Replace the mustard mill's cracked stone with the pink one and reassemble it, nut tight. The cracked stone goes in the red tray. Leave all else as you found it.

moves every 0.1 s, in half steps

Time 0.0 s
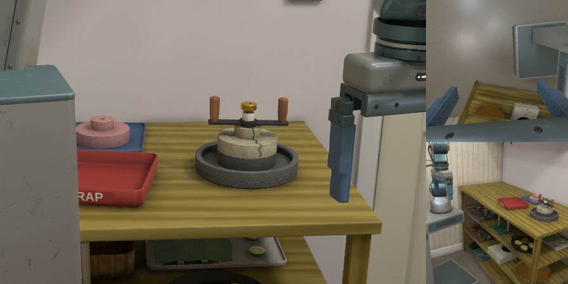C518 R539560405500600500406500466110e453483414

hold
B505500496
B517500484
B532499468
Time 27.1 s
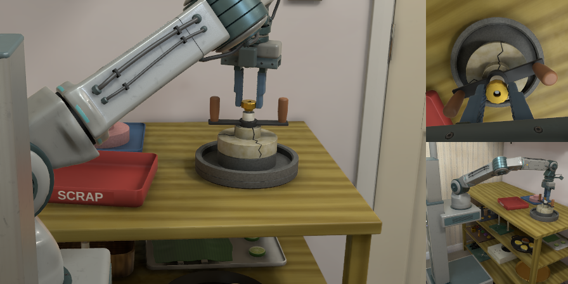C518 R515593589500600500597500474030e499531502

hold
hold
R500502500500506500500
R498502500500530500500
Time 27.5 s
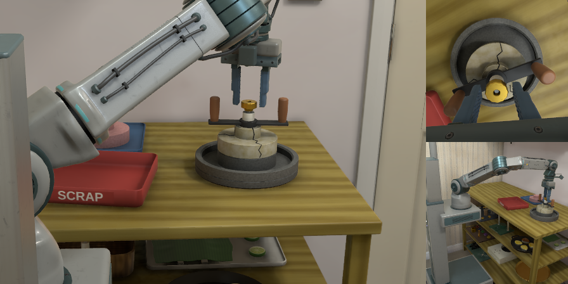C518 R515592589500600500596500473042e499531502

R498502500500560502500e496496501
R498500500500586502500
R502500500500604500500
R500498500500614500500
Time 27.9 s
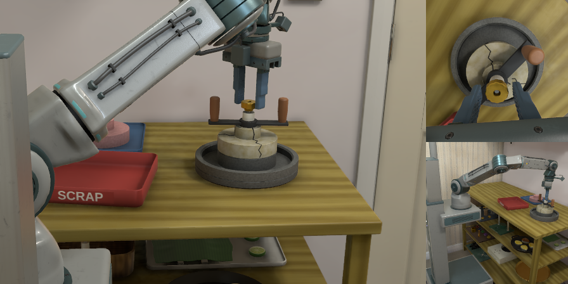C518 R515592589500600500567500426042e497529503

R498500500500616500500e485484504
R500500500500616500500
R500500500500616500500
R498498500500616500500
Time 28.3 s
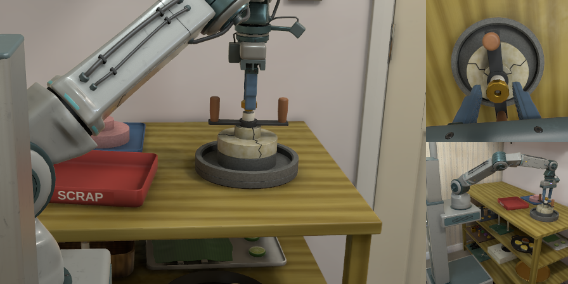C518 R515592589500600500500500400042e493525504

R498500500500616502500e485486506
R500500500500616502500
R502500500500616500500
R500500500500616500500
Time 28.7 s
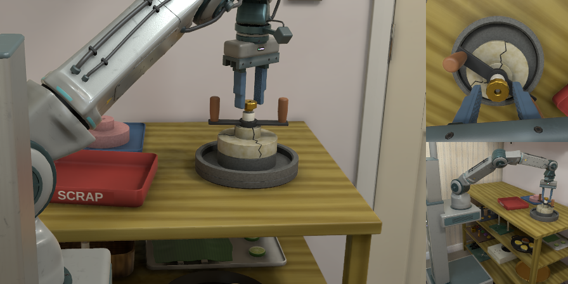C518 R515592589500600500419500441042e489521505

R500500500500616500500e483488507
R500500498500616502500
R500500500500614502500
R498500500500614500500
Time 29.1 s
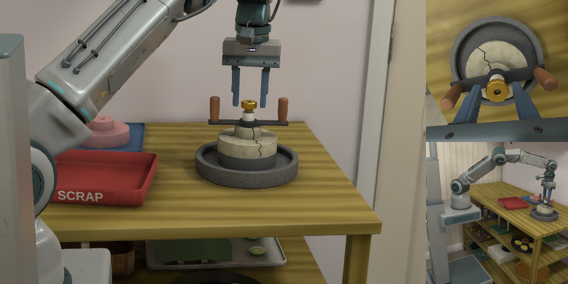C518 R515592589500600500401500510042e485519507

R500500500498616500500
R500500500500616502500e482492509
R500498500500616502500
R500500498500616500500
